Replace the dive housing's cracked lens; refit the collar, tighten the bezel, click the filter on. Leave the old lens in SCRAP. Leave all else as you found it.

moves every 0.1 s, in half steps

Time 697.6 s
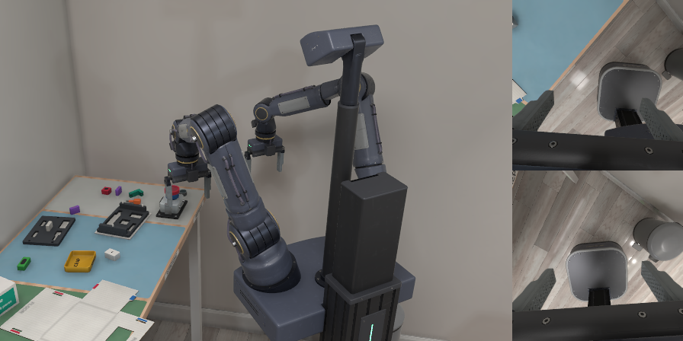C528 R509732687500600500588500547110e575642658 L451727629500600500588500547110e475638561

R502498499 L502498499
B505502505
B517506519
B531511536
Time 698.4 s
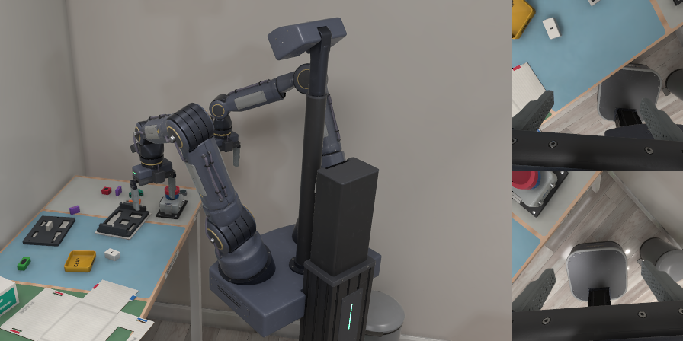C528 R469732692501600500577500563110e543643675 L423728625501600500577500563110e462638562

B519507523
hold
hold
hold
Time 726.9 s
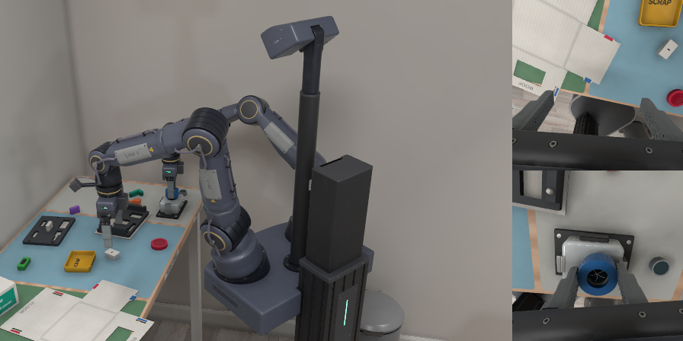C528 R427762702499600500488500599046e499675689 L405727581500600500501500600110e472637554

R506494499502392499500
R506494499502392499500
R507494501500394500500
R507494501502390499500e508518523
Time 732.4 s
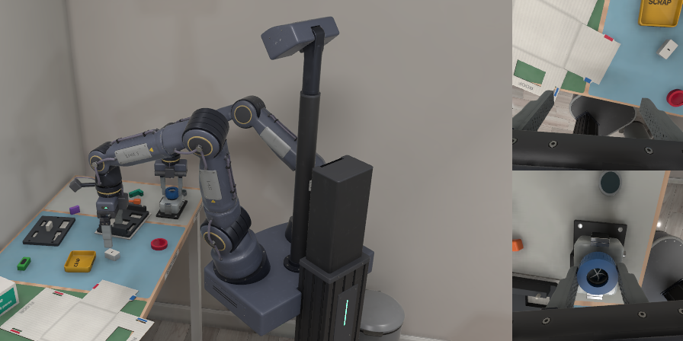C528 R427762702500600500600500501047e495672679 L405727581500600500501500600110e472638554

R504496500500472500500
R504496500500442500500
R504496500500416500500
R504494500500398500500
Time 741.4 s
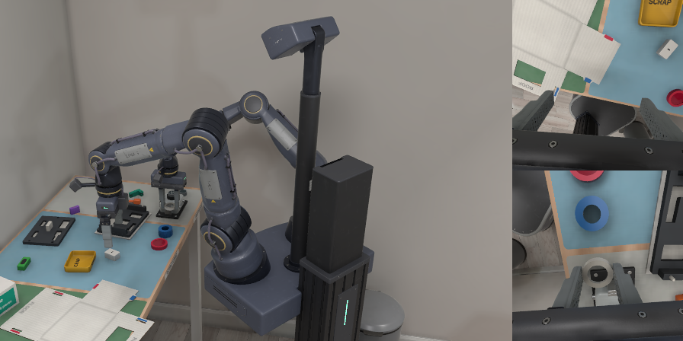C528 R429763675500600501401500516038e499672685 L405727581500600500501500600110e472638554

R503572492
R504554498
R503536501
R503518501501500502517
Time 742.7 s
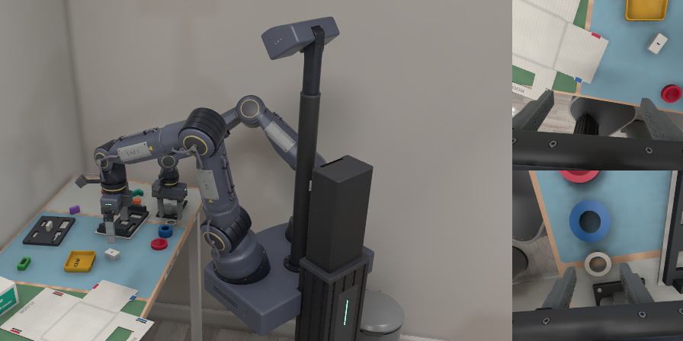C528 R429767674500600500403500526055e498673686 L406729590500600500509500600110e469638555

R510396502500548500500 L521512600502524499500
R523400508500552500500 L524514601502524499460
R554424525500558500500 L524516603501526502464
R587454541500560500500 L522514602501526502500
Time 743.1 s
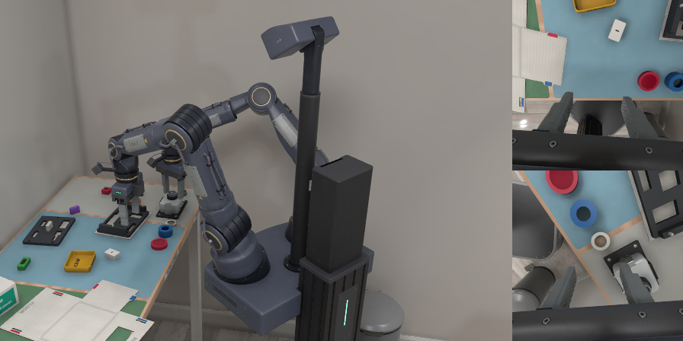C528 R435747677500600501421499561055e508661683 L411733612500600500527500596054e459638562

R606476550498558501500 L522514602500524500500
R614490553497556499500 L522514602502524499500
R614498553499556498500 L522514602503524501500
R616498552500556500500 L522514602503526501500
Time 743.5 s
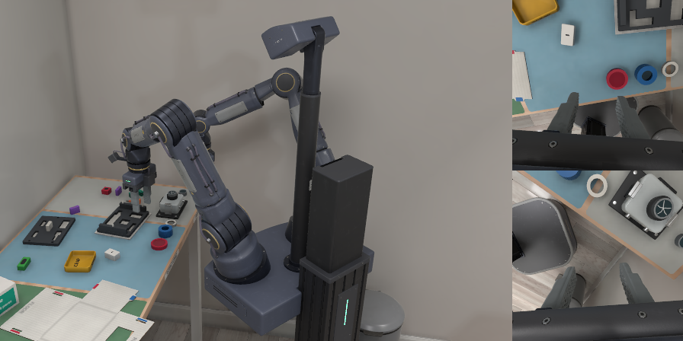C528 R458744688500600500455500589055e528649686 L415736635500600500545500589047e449640575

R616496552500554500500 L522514602500526500500
R613496551499554498500 L521514600500524500500
R612498552499554498500 L523516603500526500500
R603498547499550498500 L522514602503526501500
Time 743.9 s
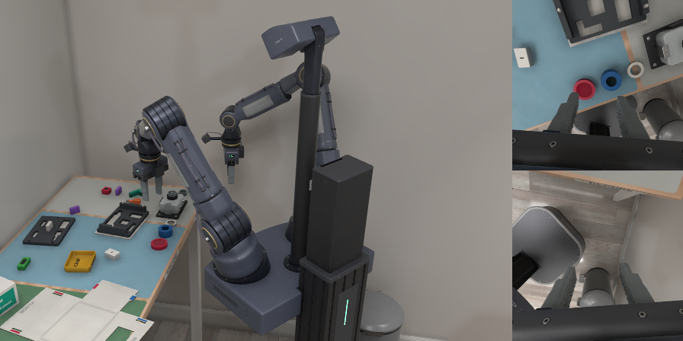C528 R483744700499600500495500600055e547643684 L419740658500600499561500579047e441644592

R579498536501536497500 L520514598503524501500
R554496525502526499500 L521514600500524500500
R527498512 L520516602500526500500
R510500502500504500500 L519516601503526501500
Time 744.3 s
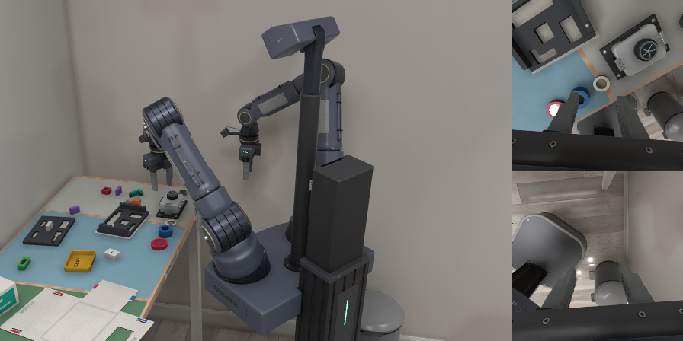C528 R495744706499600500516500599055e556641682 L423743680500600499575500566047e438652610

L518520599503526501500
L521526593500526500500
L515544570500524500500
L509560546503524501500
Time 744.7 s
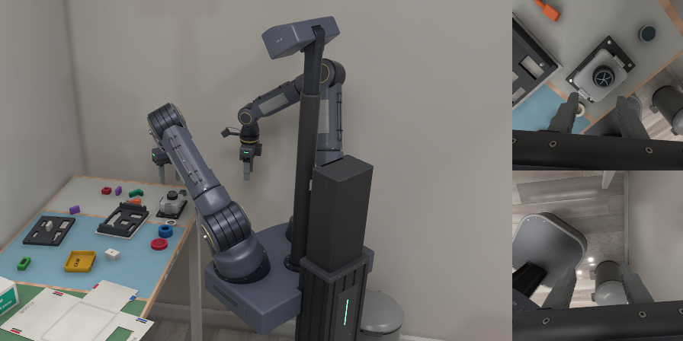C528 R495744706500600500516500599055e556641682 L427750699500600499586500551047e438663627

L504558520503520501500
L502546504503512501500
L501532497
R501498497 L499522498500502500471
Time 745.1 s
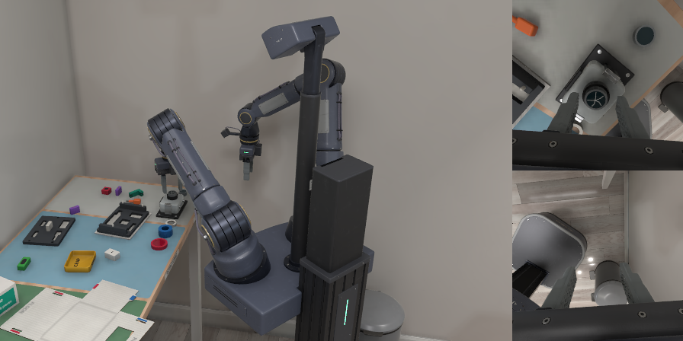C528 R495744706500600500516500599055e556641682 L427761702500600501591500541047e436668631

L501510497
L501504497
hold
hold
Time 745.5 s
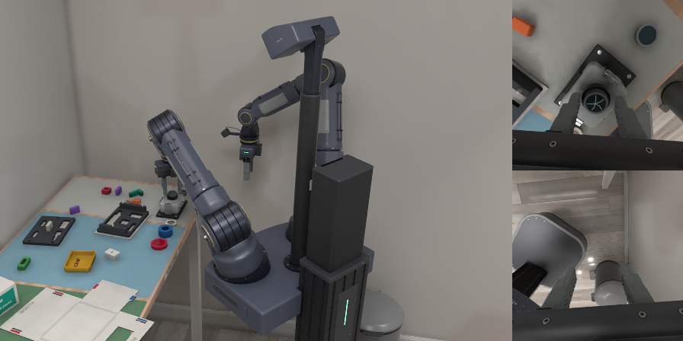C528 R495744706500600500516500599055e556641682 L427762702500600500591500541036e436669632

hold
hold
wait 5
R499498498
hold
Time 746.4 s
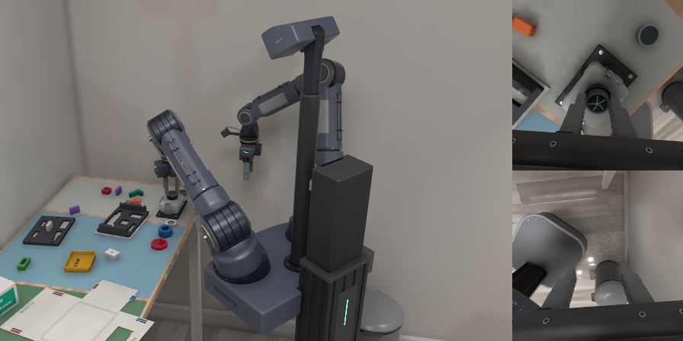C528 R495744706500600500516500599055e556641682 L427762702500600500591500541029e436669632

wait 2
L504488498
L504478498
L504462498
R497498499500500500492 L501446497
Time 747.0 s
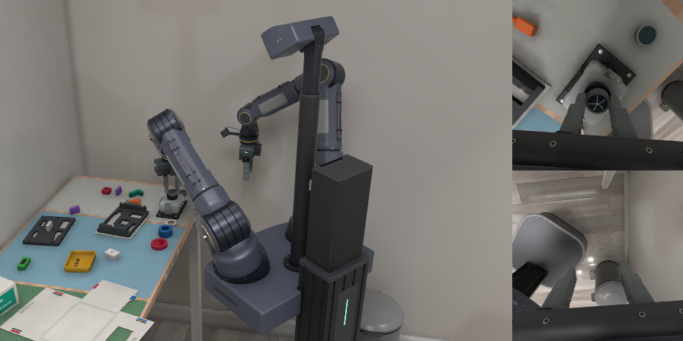C528 R495744706500600500516500599055e556641682 L427759702500600500591500541029e437668631

R476502506500498500500 L492438482500496500500
R451504517500496500500 L479440466500490500500
R420504528500494500500 L457458436500484500500
R397504538500494500500 L440480410499478498500e476470428
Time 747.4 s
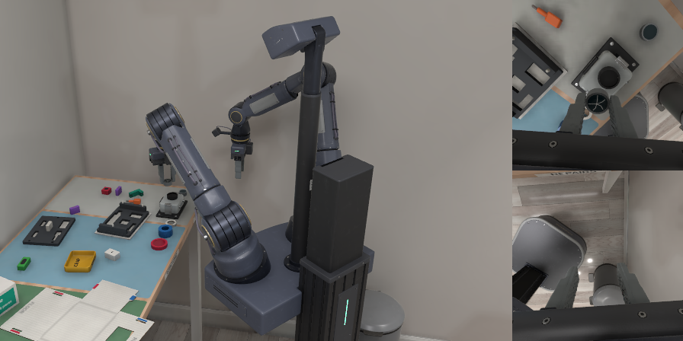C528 R484744710500600500513500599047e546644686 L422747695499600501588500547029e436660622

R385506541500494500500 L432494398499474498500e474474424
R383506542503492501500 L434498398500474500500e483476429
R382506544503492501500 L434498398498474501500e488476431
R382508544501492502500 L434498396498474501500
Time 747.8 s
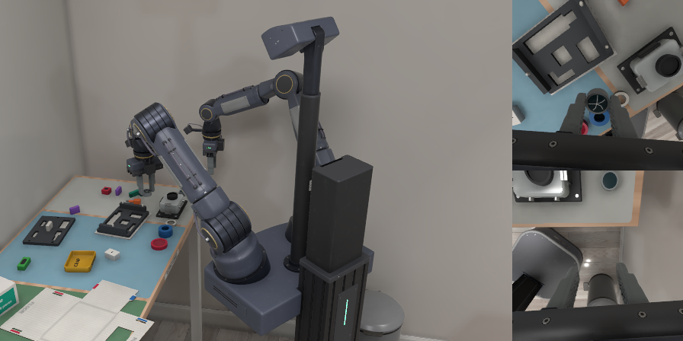C528 R459746719501600500508500600047e525656693 L408747673500600500577500563029e432654605

R384516543501492502500 L434500398500474500500
R391528540501492502500 L434500398500472500500
R425556528501492502500 L435498399500474500500
R457584516501492502500 L432498397500474500500
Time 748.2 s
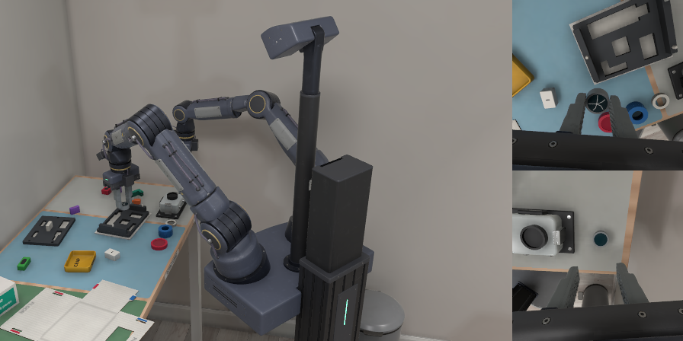C528 R436753727501600499502501600047e506675696 L393747650500600501563500578029e432651592

R484582509503494501500 L434498396500474500500
R497562503503496501500 L434498396498472501500
R503530501 L434498398498472501500
R504508500 L436502401500474500500
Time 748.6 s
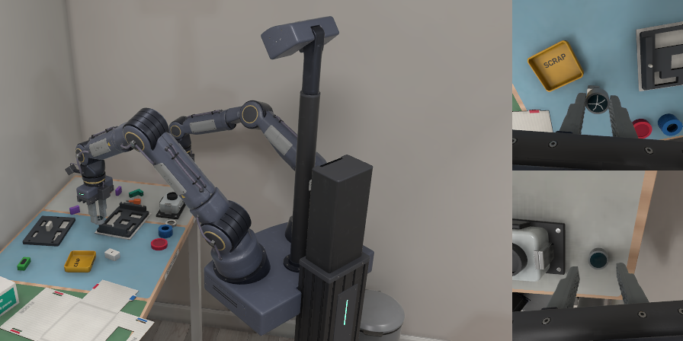C528 R434767728500600500498500600047e502682698 L378747628500600500546500589029e431650583

L442522412500472500500
L453542426498472501500
L473552457498478501500
L493548483501486502500
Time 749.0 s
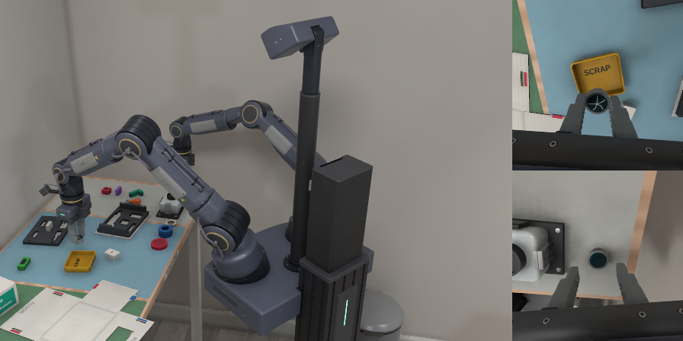C528 R434767728500600500498500600047e502682698 L368755612501600500528500596029e426654581

L502526499501492502500
hold
hold
hold
